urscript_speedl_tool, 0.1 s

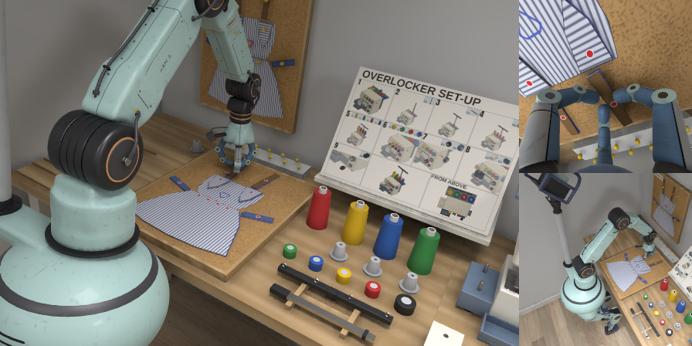R -8 650 1175, -1 100 -1, -7 0 100, 19, tips 0 -18 132, 18 10 133, -12 4 132. Base. Camera 668, 5 49 87, 100 -9 0

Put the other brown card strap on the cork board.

speedl(in_tool([0.000, 0.000, 0.000, 0.00, 0.00, 0.00]), a=5)
rq_move(249)
set_thumb([0.000, 0.000, 0.000])
set_index([0.000, 0.000, 0.000])
set_middle([0.000, 0.000, 0.000])
set_base([0.000, 0.000, 0.00])
